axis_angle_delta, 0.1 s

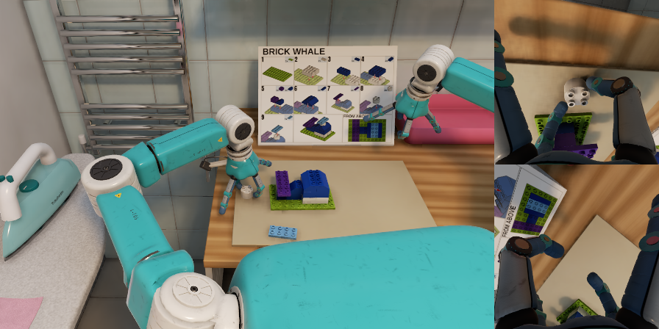R 598 -283 138, 36 0 -93, -88 33 -34, 43, tips 0 -28 111, 96 0 109, 0 28 112, -90 0 114. L 527 136 28, 13 -14 -98, 72 69 0, 38, tips 0 25 123, 96 0 108, 0 -26 123, -96 0 109. Base. Camera -261 229 667, 81 -10 -58, -13 -99 -1

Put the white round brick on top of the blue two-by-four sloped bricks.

right position: 0.0 0.0 0.0; gripper: 4.3; thumb: 0.0 0.0 0.0; index: 0.0 0.0 0.1; middle: 0.0 0.0 0.0; ring: -0.4 0.0 -0.3
left position: 0.0 0.0 -0.2; rotation: -0.01 0.61 -0.79 0.1; gripper: 2.9; thumb: 0.0 -0.5 0.0; index: -0.1 0.0 0.1; middle: 0.0 0.5 0.0; ring: 0.0 0.0 0.0
base: 0.0 0.0 0.0
